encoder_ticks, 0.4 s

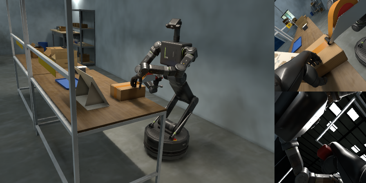R joints 34 23 -102 87 34 93 -2, 209 50 949, 12 87 47, -2 -47 88, 0, tips 15 58 98, 20 34 73, 4 33 73, -9 29 73, -22 36 97. L joints 68 22 -60 60 95 -78 -65, 552 80 899, 1 -2 -100, 8 100 -2, 53, tips 15 -13 125, 21 -81 125, 4 -81 125, -13 -81 122, -27 -83 110. Torso joints 307. Base. Camera 1749 1499 1491, -61 -72 -32, -77 63 5
2432,2306,888,3040,2435,3108,2022,0,15,58,98,20,34,73,4,33,73,-9,29,73,-22,36,97,2822,2294,1364,2735,3125,1156,1305,53,15,-13,125,21,-81,125,4,-81,125,-13,-81,122,-27,-83,110,307,0,0,2048

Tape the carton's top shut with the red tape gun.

2413,2287,862,3004,2365,3136,1967,0,20,77,72,20,36,70,6,34,70,-9,29,66,-22,35,96,2821,2291,1357,2734,3117,1156,1308,55,15,-14,125,21,-84,126,4,-83,126,-13,-81,122,-27,-83,110,307,0,0,2048
